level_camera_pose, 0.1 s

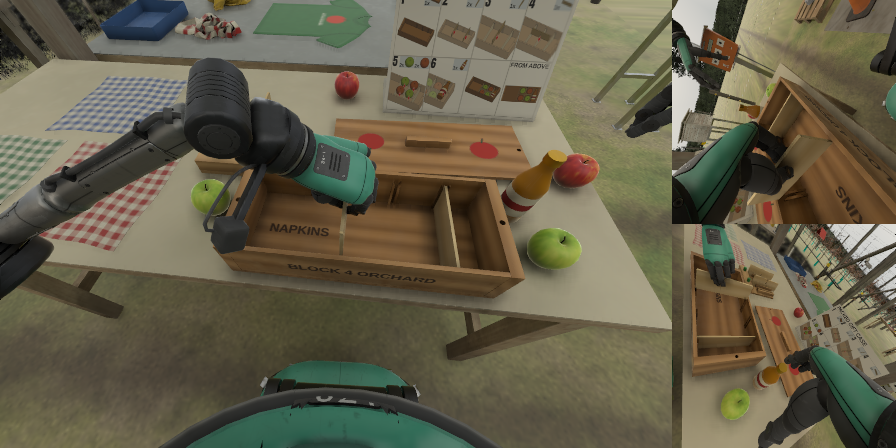R 401 196 223, 0 100 1, -62 -1 78, 96, tips 15 -12 123, 21 106 124, 4 106 125, -13 107 122, -28 104 102. L 13 313 244, 5 92 39, -99 -1 16, 0, tips 15 -40 124, 23 -53 125, 6 -53 125, -10 -43 56, -22 -42 51. Base. Head 3 49. Camera 451, -1 83 55, 100 1 0
R600549306500600501438499578096t500500500i500500500m500500500r500500500l500500500 L503578311505592539401499516000t500500500i500500500m500500500r500500500l500500500 B500500500 E500500

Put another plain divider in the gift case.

L503580311t508451463i494527483m497530477
